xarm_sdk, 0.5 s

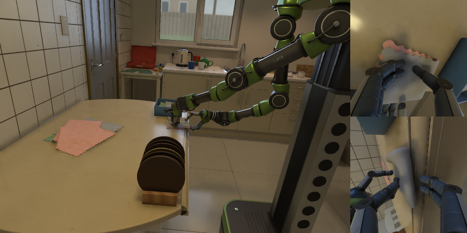R 519 -284 794, 88 9 -47, -47 -4 -88, 45, tips 0 -31 145, 12 30 146, -12 30 146. L 622 -262 805, 16 -37 -92, 36 -84 40, 14, tips 0 16 145, 12 -15 146, -12 -15 147. Base. Camera 571 1019 1342, 3 -93 -36, -100 -6 6
right.set_servo_cartesian([519.0, -283.9, 794.1, -118.3, 0.3, -84.6])
right.set_gripper_position(301)
right.move_thumb(0.0, -31.2, 145.2)
right.move_index(11.5, 30.5, 146.3)
right.move_middle(-11.5, 30.5, 146.2)
left.set_servo_cartesian([621.7, -262.1, 804.5, 156.3, 0.1, 23.0])
left.set_gripper_position(92)
left.move_thumb(0.0, 15.9, 145.2)
left.move_index(11.5, -14.9, 146.0)
left.move_middle(-11.5, -14.8, 146.5)
base.move(0.0, 0.0, 0.0)

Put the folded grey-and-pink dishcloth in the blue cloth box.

right.set_servo_cartesian([518.8, -283.5, 793.9, -118.3, 0.3, -84.6])
right.set_gripper_position(300)
right.move_thumb(0.0, -31.4, 145.1)
right.move_index(11.5, 30.7, 146.2)
right.move_middle(-11.5, 30.3, 146.2)
left.set_servo_cartesian([614.7, -264.3, 802.8, 156.4, 0.1, 22.5])
left.set_gripper_position(105)
left.move_thumb(0.0, 16.0, 145.2)
left.move_index(11.5, -16.5, 146.5)
left.move_middle(-11.5, -16.0, 147.6)
base.move(-0.2, 0.0, 0.0)
